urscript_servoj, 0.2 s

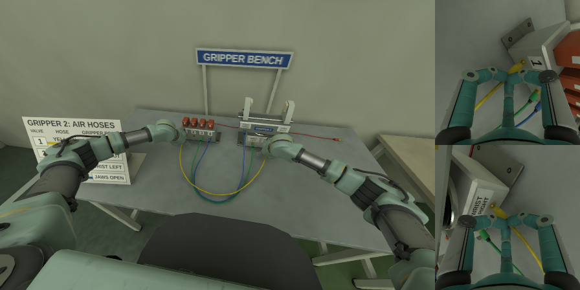R joints 59 32 -75 91 54 -80 -95, 648 -166 39, 61 1 -79, -79 -2 -61, 2, tips 0 -8 129, 9 3 134, -9 2 134. L joints 65 46 -83 88 60 -64 -107, 651 290 45, 59 0 -81, 81 0 59, 2, tips 0 8 129, 9 -2 134, -9 -2 134. Torso joints 408. Base. Camera 103 13 624, 68 10 -73, 15 -99 0
servoj([1.0316, 0.5518, -1.3148, 1.5799, 0.9393, -1.3946, -1.6575]) # right
rq_move(252) # right
set_thumb([0.000, -0.008, 0.129]) # right
set_index([0.009, 0.003, 0.134]) # right
set_middle([-0.009, 0.002, 0.134]) # right
servoj([1.1367, 0.7942, -1.4465, 1.5446, 1.0526, -1.1159, -1.8700]) # left
rq_move(252) # left
set_thumb([0.000, 0.008, 0.129]) # left
set_index([0.009, -0.002, 0.134]) # left
set_middle([-0.009, -0.002, 0.134]) # left
set_torso([0.408])
set_base([0.000, 0.000, 0.0000])

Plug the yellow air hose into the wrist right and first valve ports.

servoj([1.0374, 0.5417, -1.3136, 1.5488, 0.9378, -1.3761, -1.6778]) # right
rq_move(255) # right
set_thumb([0.000, -0.005, 0.127]) # right
set_index([-0.006, -0.003, 0.123]) # right
set_middle([0.007, -0.004, 0.123]) # right
servoj([1.1416, 0.7810, -1.4457, 1.5148, 1.0576, -1.1046, -1.8895]) # left
rq_move(255) # left
set_thumb([0.000, 0.005, 0.127]) # left
set_index([-0.006, 0.004, 0.123]) # left
set_middle([0.007, 0.004, 0.122]) # left
